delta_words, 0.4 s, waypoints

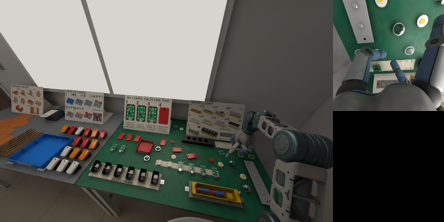R 476 630 464, 0 100 0, -52 0 86, 22, tips 0 -21 158, 124 0 138, 0 20 157, -124 0 138. Base. Camera 711, 0 57 82, 100 0 0

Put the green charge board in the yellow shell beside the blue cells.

R right 57 down 12 away 61 cw 28 open 1t500500500i501500499m500501500r499500500
